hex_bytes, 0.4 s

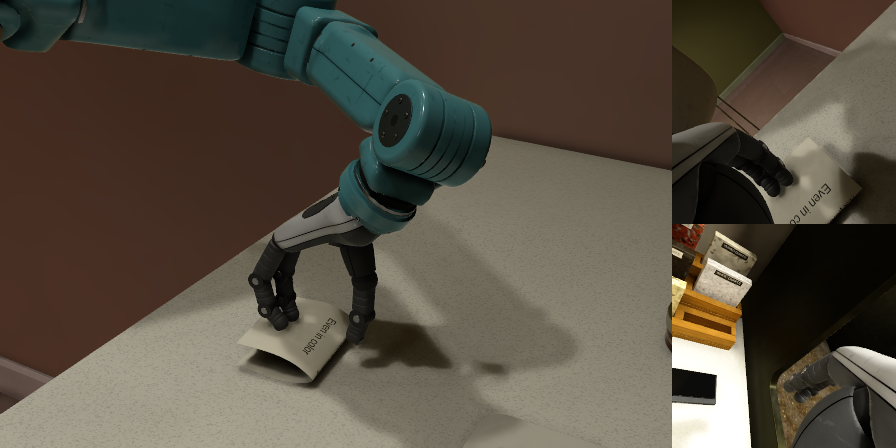R -301 257 276, 0 100 0, 39 0 -92, 96, tips 15 -12 123, 21 106 124, 4 106 125. L -2 426 714, 3 100 -2, 88 -3 -47, 54, tips 15 -13 124, 21 -81 125, 4 -82 125. Camera 470, 1 42 91, 100 -3 0

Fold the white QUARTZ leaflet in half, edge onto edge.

7FF8008008008008000008008008008008008008008008007FB81976C85880E3908578037D38007FF836801801827801
